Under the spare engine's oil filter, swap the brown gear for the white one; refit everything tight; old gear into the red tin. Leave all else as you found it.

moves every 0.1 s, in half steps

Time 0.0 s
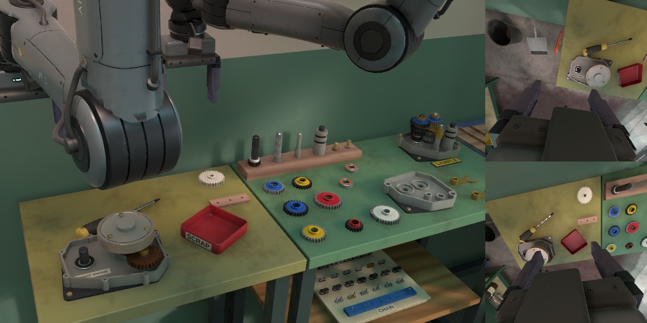C529 R474604492500600500591500542094e551551442 L416602439500600500591500542094e470558368

hold
R517500504 L511506505
R541500512 L528516512
R567502520 L538522515
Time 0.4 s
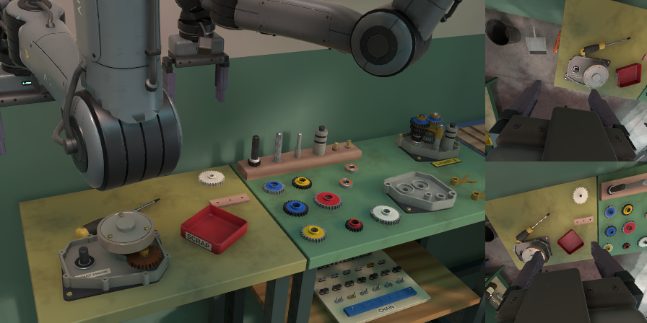C529 R480604493500600500591500541094e553552442 L420605441500600500591500542094e470558367

R583500524 L536520515
R591500527 L522514511
R592500529 L509506504
R592500529
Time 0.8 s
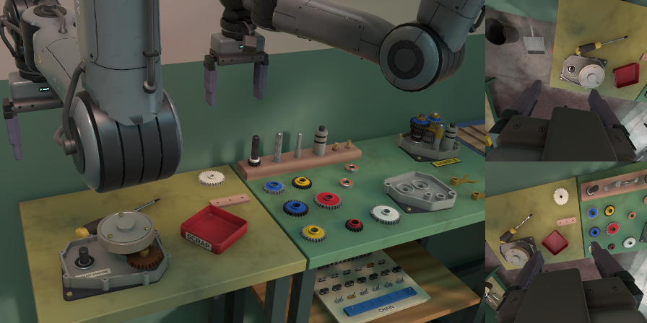C529 R498604499500600500591500542094e564556437 L423607443500600500591500542094e470558366

R594502530
R592502529
R592500526
R583500524
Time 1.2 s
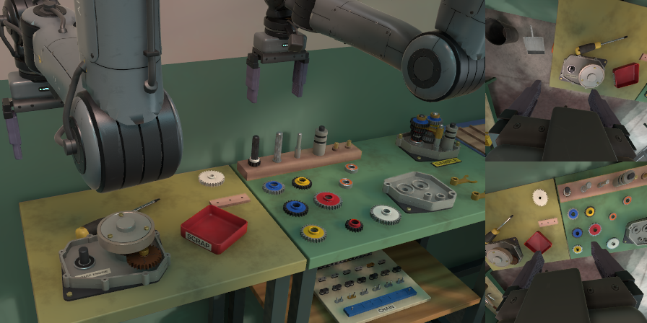C529 R521604506500600500591500542094e571558432 L423607443500600500591500542094e471558366

R573500522
R561500518
R547500514
R529502508
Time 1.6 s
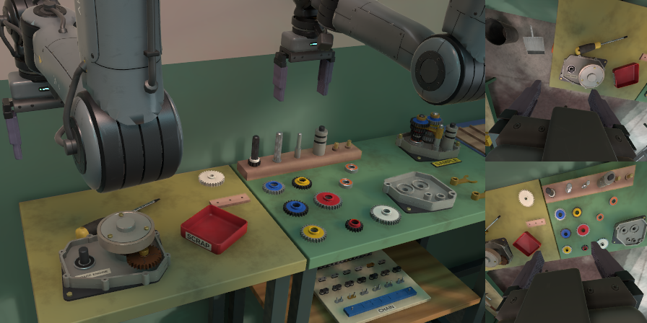C529 R533605509500600500591500542094e574558429 L423607443500600500591500542094e471558366

R512500504
hold
hold
hold
B501496500
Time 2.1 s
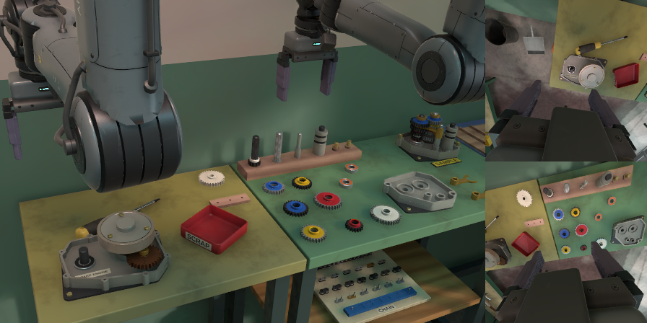C529 R534604509500600500591500542094e574558429 L423607443500600500591500542094e471558366

B502484500
B504469500
B507456499
B508448499
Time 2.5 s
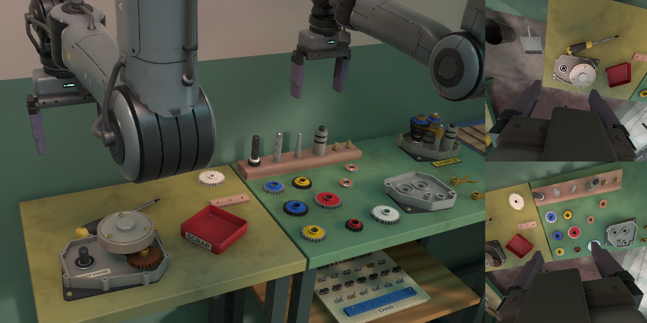C529 R544605516500600500591500541094e585558436 L434607449500600500591500542094e481558372

L500500503 B509444499
B508445499
B507452499
B506463500
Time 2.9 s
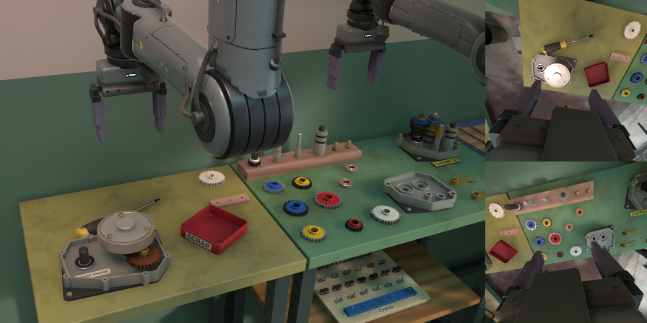C529 R565604529500600500591500541094e605558449 L454607463500600500591500541094e501558386

B504477500
hold
hold
hold
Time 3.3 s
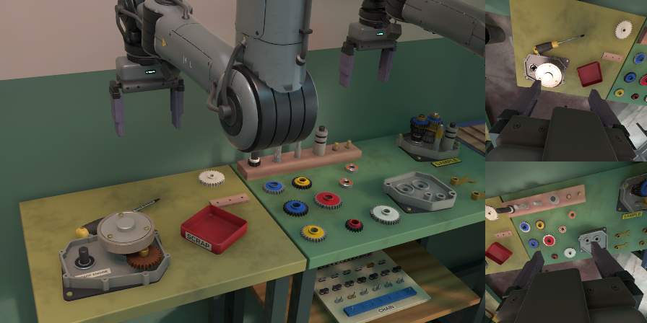C529 R570604533500600500591500541094e610558452 L459607467500600500591500541094e505558389

hold
hold
hold
hold
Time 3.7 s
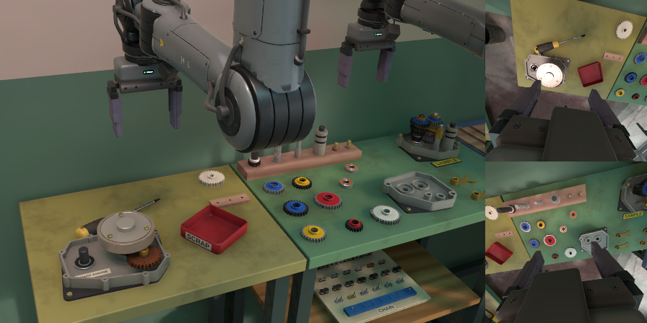C529 R569604532500600500591500541094e609558452 L458607466500600500591500541094e505558389

R500504500 L500504500
R500516500e500516500 L500516500e500516500
R500530500e500534500 L500530500e500534500
R501544498e500544500 L501542498e500544500
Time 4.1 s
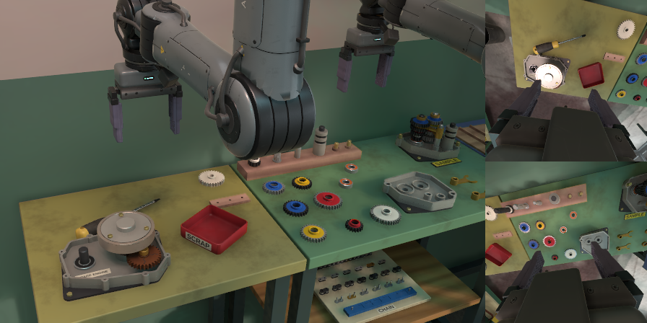C529 R569608532500600500591500541094e610562452 L459611466500600500591500541094e505562389

R500550500e500542500 L500550500e500542500
R500550500e502540501 L500552500e500540500
R500542500e500540500 L500544500e500540500
R500540500e500540500 L500540500e500540500
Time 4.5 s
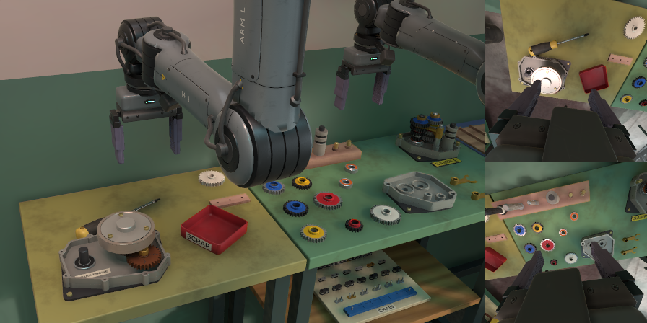C529 R569619532500600500591500541094e610571452 L459622466500600500591500541094e506571389

R500538500e500540500 L500538500e500540500
R500540500e500540500 L500540500e500540500
R500540500e500540500 L500540500e500540500
R500538500e500540500 L500538500e500540500
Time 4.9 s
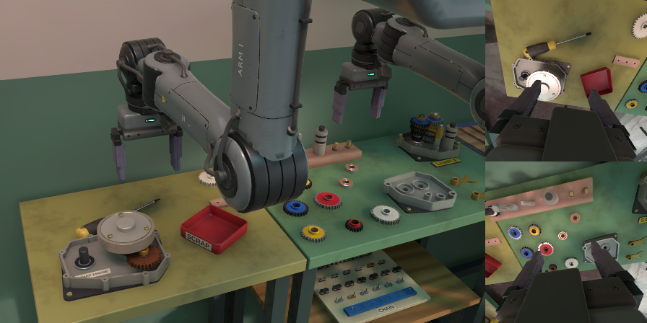C529 R569628532500600500591500541094e610580452 L459630466500600500591500541094e506580389

R500530500e499540502 L500530500e500540500
R500516500e497530500 L500516500e500530500
hold
hold
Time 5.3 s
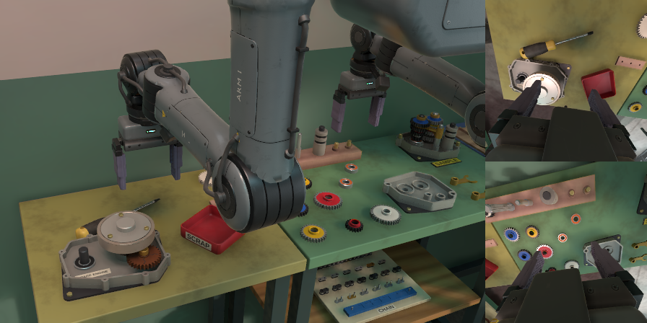C529 R569632532500600500591500541094e609586452 L459634466500600500591500541094e506586389

hold
R500502500
L500500500500500500460
L501506496500500500460
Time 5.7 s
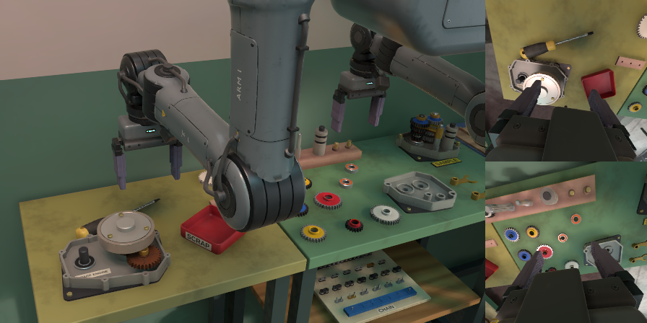C529 R569632532500600500591500541094e609586452 L459634466500600500591500541094e506586389

L501518491500500500460
L503526485500510500500
L503526482500524500460
L501518481500550500460
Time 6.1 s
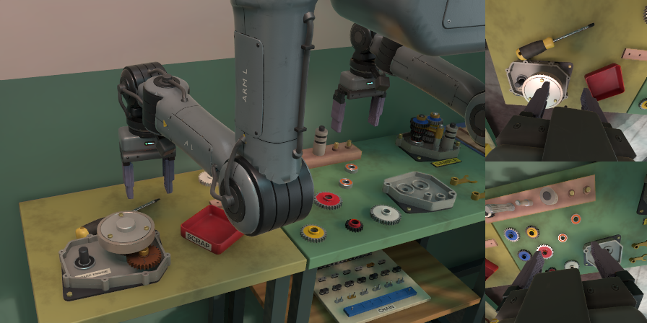C529 R569632532500600500591500541094e610586452 L459640463500600500596500529056e508585387

L501508481500576500460
L503502482500592500460
L501500484500596500500
L501500484500596500500
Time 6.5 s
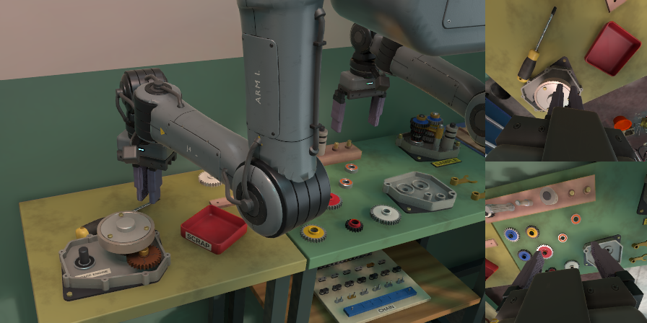C529 R569632532500600500591500541094e610586452 L459640459500600500592500461014e512585387

L500500483500596500500
L503500482500596500500
L503500482500596500500
L501502484500594500500
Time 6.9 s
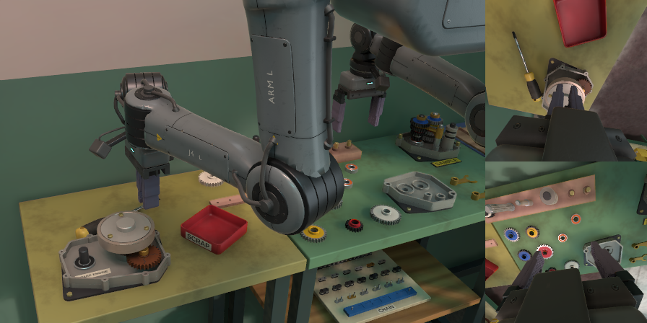C529 R569632532500600500591500541094e610586452 L460640455500600500542500409014e517584388

L500502483500596500500
L501502484500596500500
L501502484500594500500
L501502484500596500500e510498510
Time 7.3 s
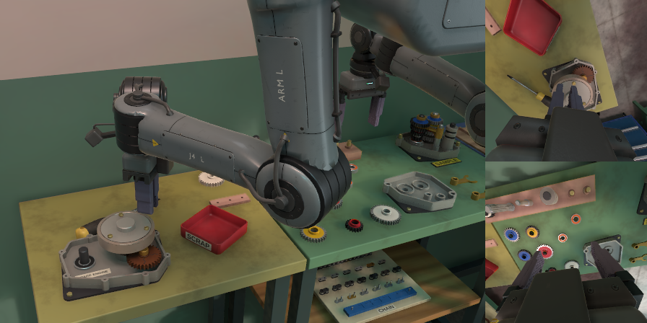C529 R569632532500600500591500541094e610586452 L460641452500600500470500404014e520584391

L503502482500596500500e511498495
L503504482500594500500e508498486
L503506482500594500500e505498489
L501506488500570500500e501500496
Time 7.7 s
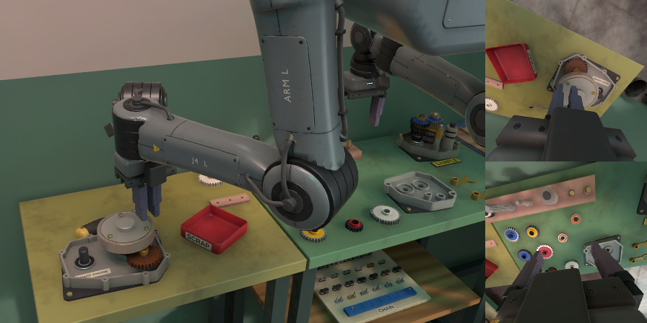C529 R569632532500600500591500541094e610586452 L461641448500600500416500446014e522584390

L501504496500532500500
L498502499
hold
hold
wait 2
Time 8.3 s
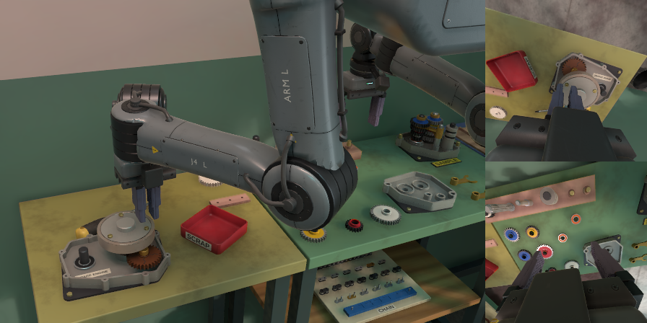C529 R569632532500600500591500541094e610586452 L460642448500600500412500452014e521584390

L497514500500544500500
L496526499500586500500e465508508
L496526499500580500500e462508502
L497522500500554500500
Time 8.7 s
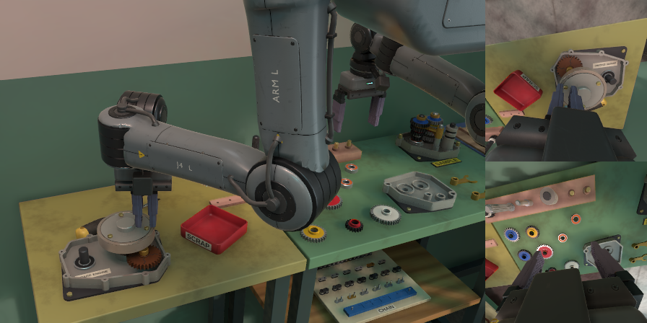C529 R569632532500600500591500541094e610585452 L460645448500600500400500490014e516585390

L500518500500526500500
L501512498
hold
L502502501
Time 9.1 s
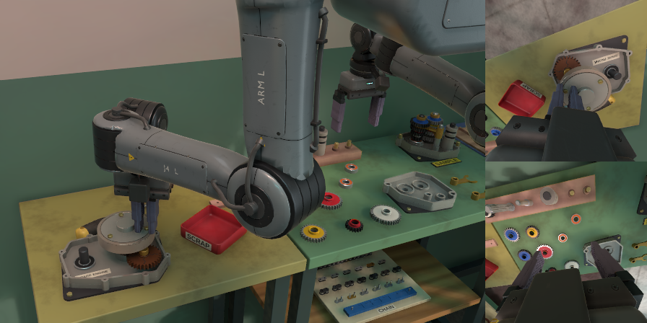C529 R569632532500600500591500541094e610586452 L460649447500600500400500508014e511585387

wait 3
L500502500
hold
L500504500
hold
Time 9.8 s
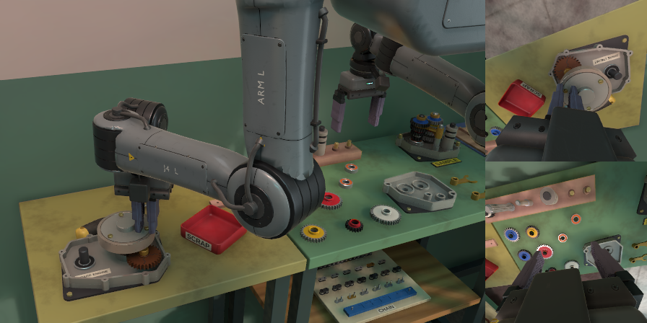C529 R569632532500600500591500541094e610586452 L460649448500600500400500507014e511585386

hold
hold
L500502500
L500500500500500500486
L500498500
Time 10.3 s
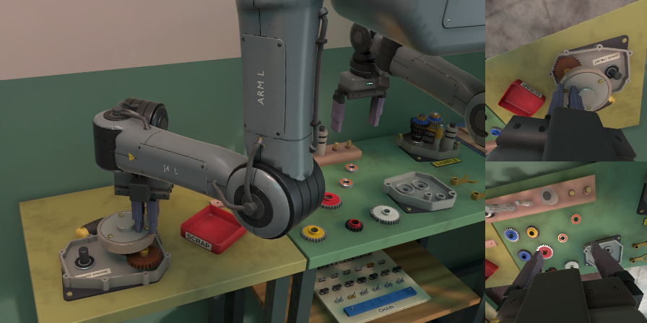C529 R569632532500600500591500541094e610586452 L460649448499600500400499507014e511585386

hold
hold
hold
hold
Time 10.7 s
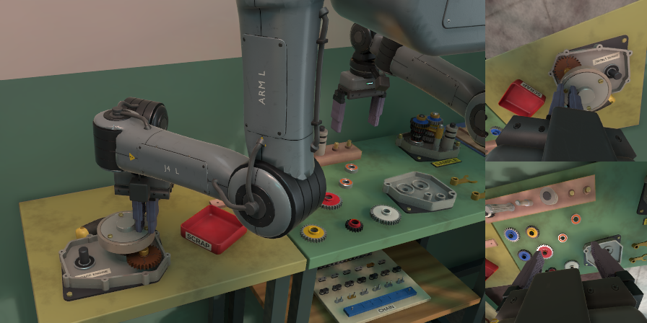C529 R569632532500600500591500541094e610586452 L460649448500600500400500507009e511585387

hold
hold
L500500500500494500500
L500500500500456500500
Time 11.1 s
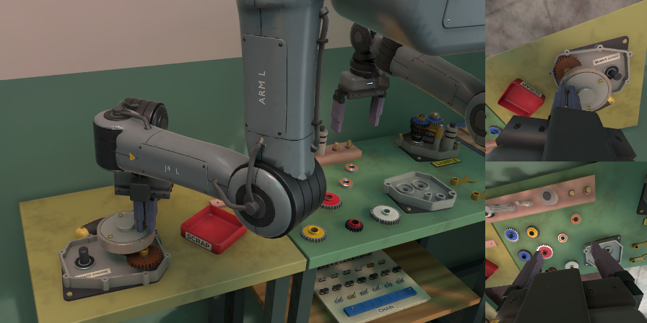C529 R569632532500600500591500541094e610586452 L460649448500600500400500501008e511585387

L500500500500414500500
L500500497500394500500
L500500497500390500500
L500500497500392500500
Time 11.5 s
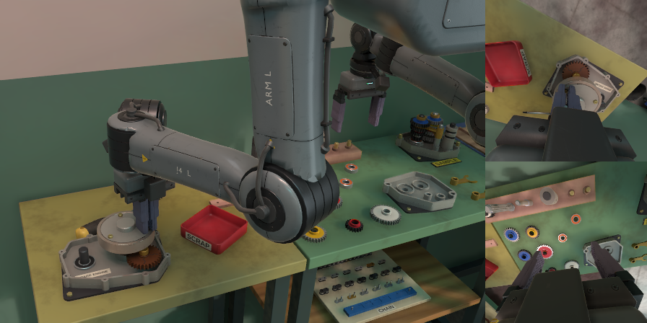C529 R569632532500600500591500541094e610586452 L460648448500600500422500437008e515584384

L500500500500392500500
L500500500500394500500
L500500500500394500500
L500500500500394500500
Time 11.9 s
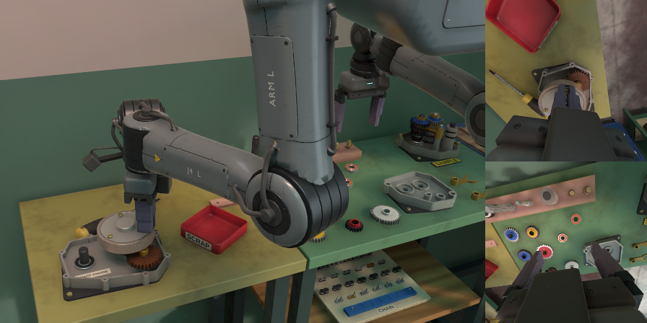C529 R569632532500600500591500541094e610586452 L460648448500600500503500400008e517583381

L500500500500394500500
L500500500500392500500
L500500500500392500500
L500500500500392500500
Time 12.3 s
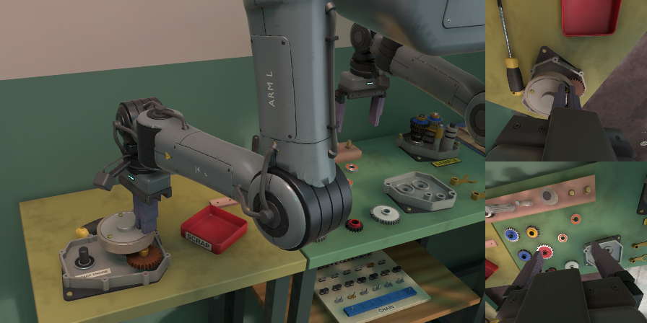C529 R569632532500600500591500541094e610586452 L460648448500600500575500434008e517583379

L500500500500392500500
L500500500500394500500
L500500500500394500500
L500500500500392500500
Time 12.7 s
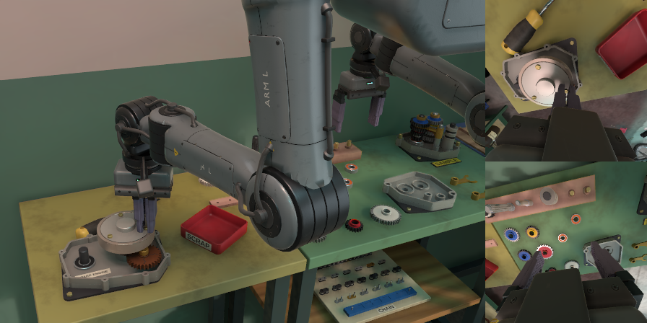C529 R569632532500600500591500541094e610586452 L460648448500600500600500510008e516583378

L500500500500392500500
L500500500500392500500
L500500500500394500500
L500500500500394500500
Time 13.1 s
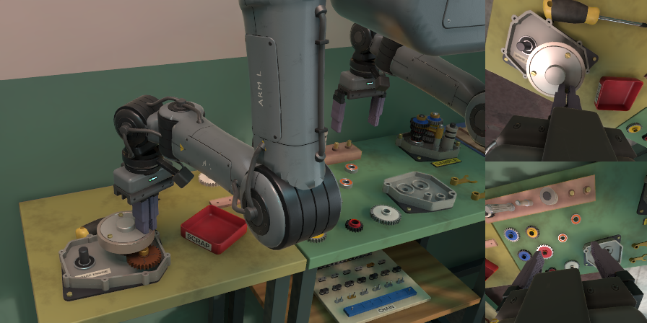C529 R569632532500600500591500541094e610586452 L460648448500600500568500573008e514583379

L500500500500392500500
L500500500500392500500
L500500500500394500500
L500500500500394500500
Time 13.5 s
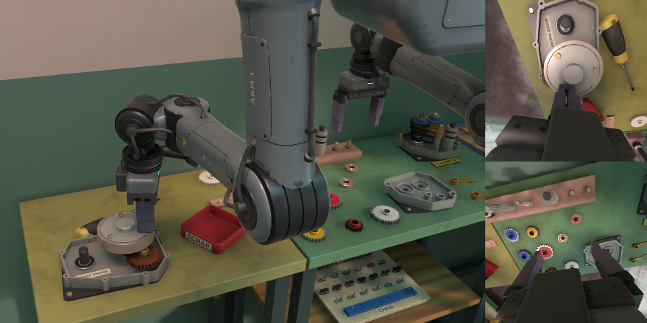C529 R569632532500600500591500541094e610586452 L460648447500600500483500599008e512584382

L500500500500392500500
L500500500500392500500
L500500500500394500500e491502509
L500500500500394500500e497500498
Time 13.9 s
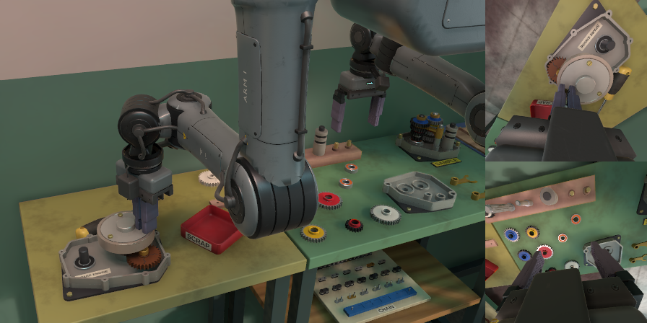C529 R569632532500600500591500541094e610586452 L460648448500600500422500563008e509585385

L501500498500392500500e500500497
L500500500500392500500e501500498
L500500500500394500500e500500500
L500500500500392500500e500500500
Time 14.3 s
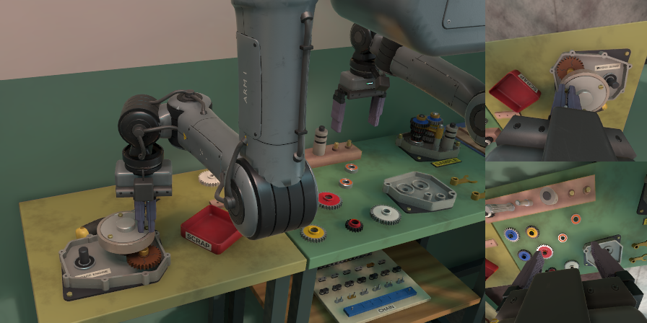C529 R569632532500600500591500541094e610586452 L460648448500600500403500476008e509585385

L500500500500392500500e499500502
L500500500500392500500e500500500
L500500500500392500500e499500502
L500500500500392500500e495500507
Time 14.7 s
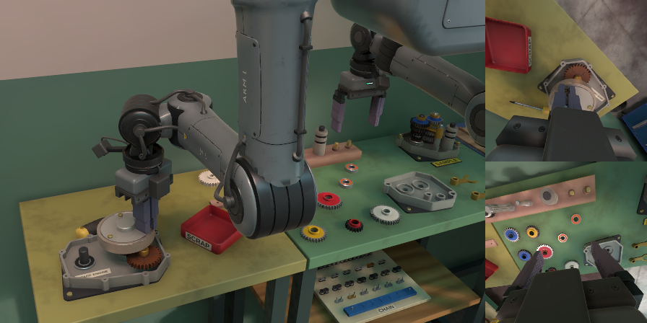C529 R569632532500600500591500541094e609586452 L460648448500600500451500413008e509585385

L500500500500398500510e493502507
L500500500500438500507
L500500500500478500500
hold
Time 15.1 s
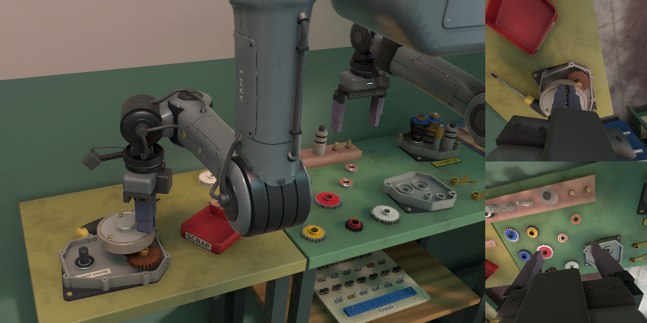C529 R569632532500600500591500541094e610586452 L460648448500600500488500401015e507585386

hold
hold
hold
hold
L500488500500540500500
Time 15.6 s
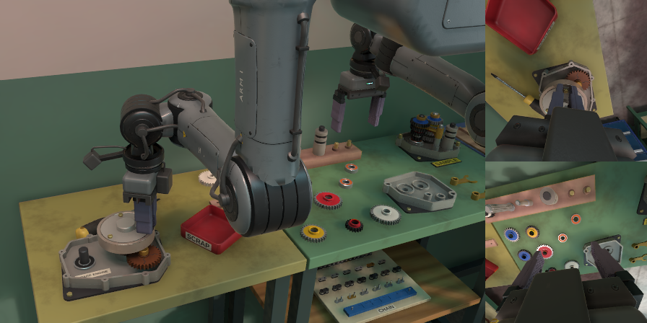C529 R569632532500600500591500541094e610586452 L460648448500600500484500401015e508585386

L498478499500580500500
L497484498500598500500
L500496500500602500500
L503500502501604498500
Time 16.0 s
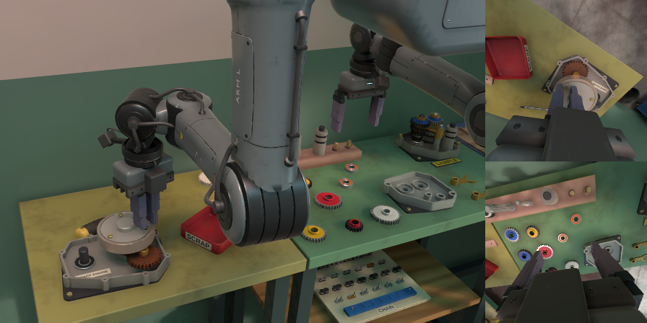C529 R569632532500600500591500541094e609586452 L460645448500600500421500439015e506584380

L500500500500606500500
L498500499500606500500
L500500500500606500500
L502500501500606500500
